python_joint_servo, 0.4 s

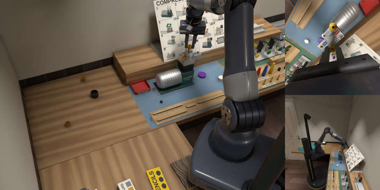R joints 51 40 74 0 67 -165, 378 -395 201, 0 0 -100, 91 41 0, 21. Torso joints 580. Base. Camera 79 685 964, 32 -63 -71, -89 -46 1
arm.servo_j([0.895, 0.692, 1.285, 0.005, 1.164, -2.886])
arm.gripper.move(0.021)
torso.move(0.580)
base.move(0.000, 0.000, 0.000)

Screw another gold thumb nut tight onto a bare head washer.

arm.servo_j([0.895, 0.701, 1.295, 0.005, 1.145, -2.887])
arm.gripper.move(0.000)
